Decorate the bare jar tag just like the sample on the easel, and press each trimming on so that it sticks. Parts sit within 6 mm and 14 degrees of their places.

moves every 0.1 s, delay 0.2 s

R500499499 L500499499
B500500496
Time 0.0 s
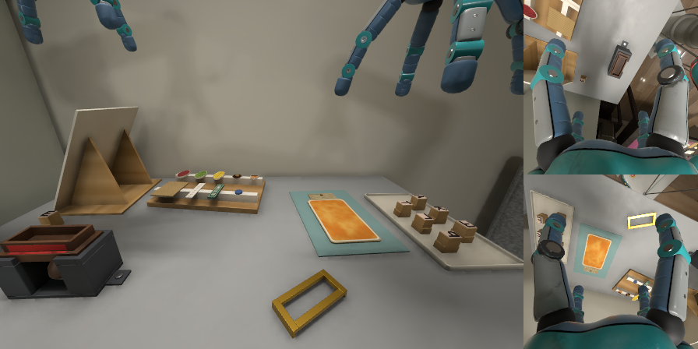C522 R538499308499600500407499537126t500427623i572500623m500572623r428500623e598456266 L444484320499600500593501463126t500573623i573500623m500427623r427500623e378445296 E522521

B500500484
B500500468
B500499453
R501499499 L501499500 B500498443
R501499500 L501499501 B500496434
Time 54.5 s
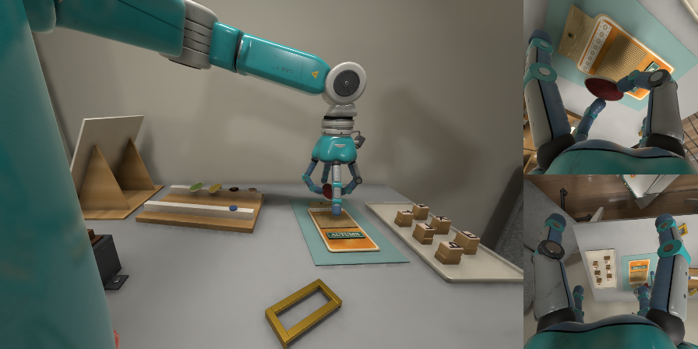C520 R569500282499600501434499575126t500427623i572500623m500572623r428500623e602456218 L538547350499600497599501483025t500519611i584500617m500481611r416500618e469473355 E549519

hold
hold
L499498499
hold
L499504499
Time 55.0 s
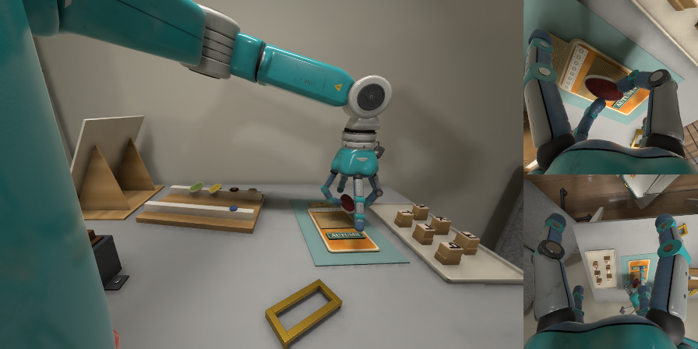C519 R569500282499600500434499575126t500427623i572500623m500572623r428500623e603457218 L545552347500600498598500483025t500519611i584500617m500481611r416500618e476477353 E549519

L498513499501501500500
L498517499
L499515499
L499512499
L499509499
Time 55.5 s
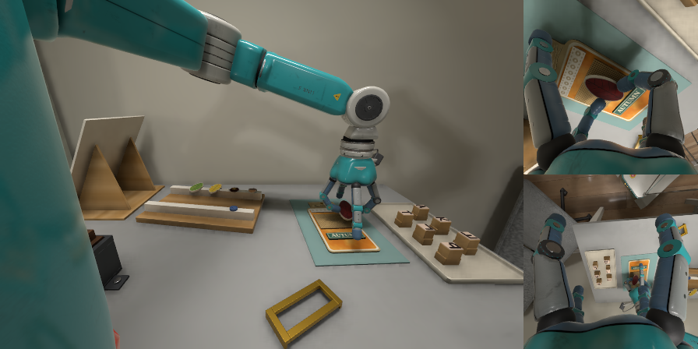C519 R569500282499600500434499575126t500427623i572500623m500572623r428500623e603457218 L545557347500600499598500482025t500519611i584500617m500481611r416500618e477480353 E549519

L499504500t500499499m500502499
Lt500500501m500501500
Lt500502500m500498500
L499499499t500503500m500497500
Lt500504500m500495500
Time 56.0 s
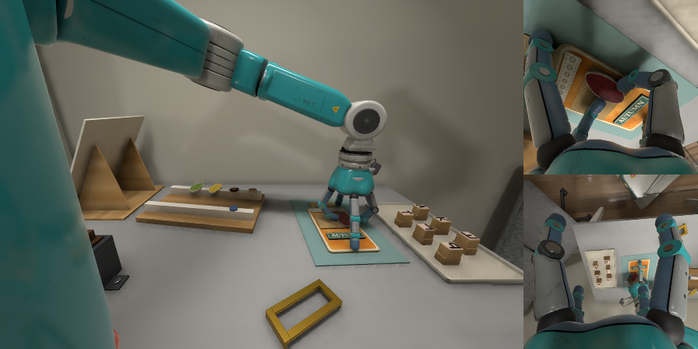C519 R569500282499600500434499575126t500427623i572500623m500572623r428500623e603457218 L545561347500600499598500482025t500520612i584500617m500481611r416500618e478482353 E549519

Lt500503500
hold
Lm500499500
hold
hold
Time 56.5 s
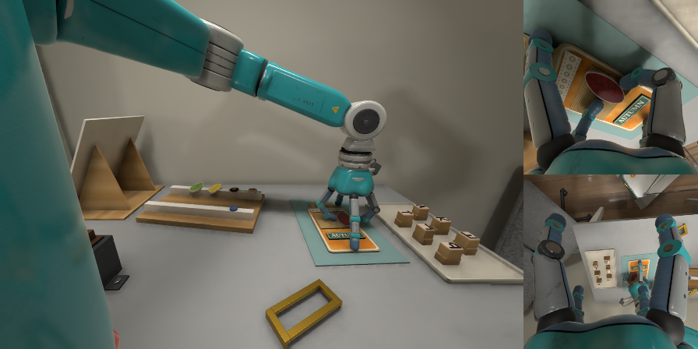C519 R569500282499600500434499575126t500427623i572500623m500572623r428500623e603457218 L545561347500600499598500482034t500524611i584500617m500477611r416500618e478482352 E549519

L500492500
L501487500500500499500
L505488500499500496500i504500498r496500498
L510494500497500492500i508500495r492500495
L513498501496500490500i509500494r491500493
L512500502497500490500i507500494r495500496
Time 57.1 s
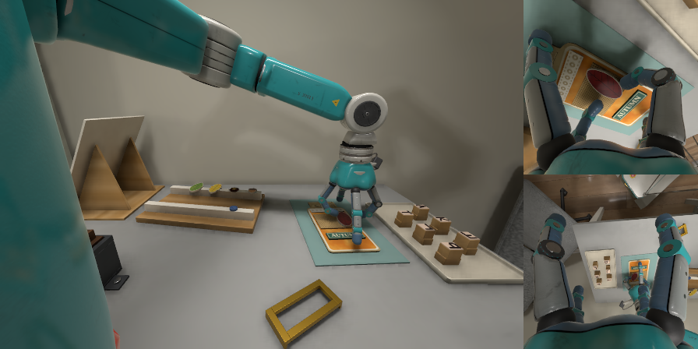C519 R569500282499600500434499575126t500427623i572500623m500572623r428500623e603457218 L547558347504600498598496482034t500524611i587500616m500477611r414500616e476481353 E549519

L507503501r497500497
L502505499i503500497r498500498
L500506499500500499500i502500498
L500505500i502500498r497500497
hold
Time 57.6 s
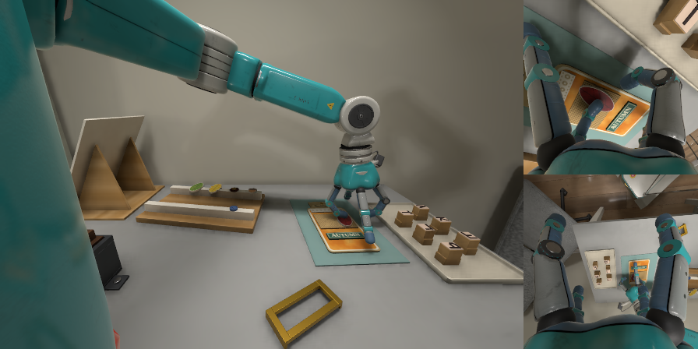C519 R569500282499600500434499575126t500427623i572500623m500572623r428500623e603457218 L551559348514599494597485482034t500524611i592500612m500477611r410500613e475483353 E549519

Li502500498
L499501499i502500498m500498502
hold
Lm500497503
Li504500497
L499500499t500502499m500494503
L497494500500499500500t500502500
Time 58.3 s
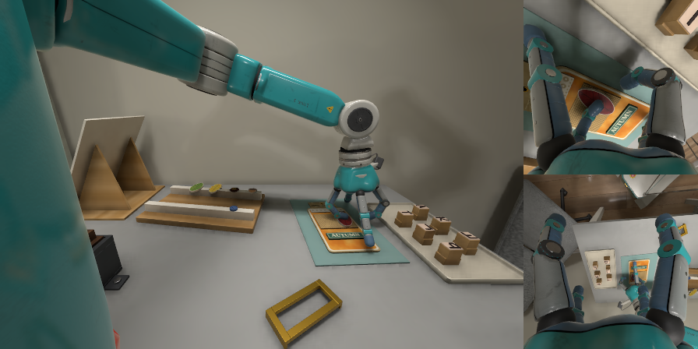C519 R569500282499600500434499575126t500427623i572500623m500572623r428500623e603457218 L551560348515599494597484482033t500524611i590500614m500478610r410500614e475484353 E549519

L495487501500496500500t500502500i503500497m500493503
L490480503500490500500i503500497m500496501
L484476504500483501500i503500497m500500499
L477477507501475502500m500502499
L472481509501469502500i503500497
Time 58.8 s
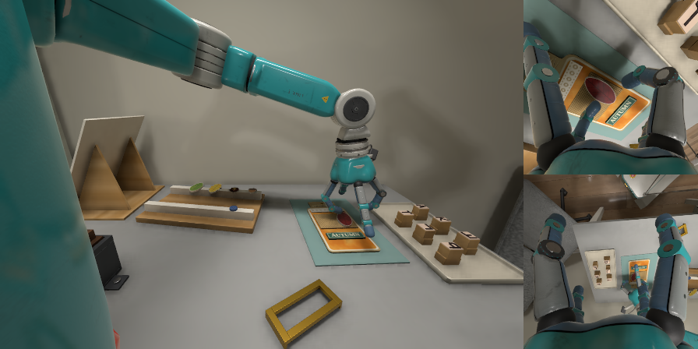C519 R569500282499600500434499575126t500427623i572500623m500572623r428500623e603457218 L548554349515599496599485493041t500526611i592500612m500471612r410500614e472481354 E549519

L470484510500466502500i503500497e475482505
L469486510500465502500e476484503
L468488510500465503500e477487502
L468490511500466503500e478488501
L468492511500466502500e478490500
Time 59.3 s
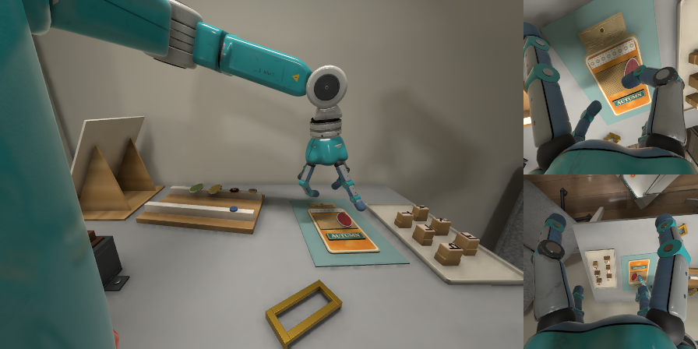C519 R569500282499600500434499575126t500427623i572500623m500572623r428500623e603457218 L533546354511599505586488549040t500526611i592500612m500473612r410500614e460472357 E549519

L467493511499466502500
L466494511499466502500
L467494512499466502500
L467495511498466503500
L467496511498466502500
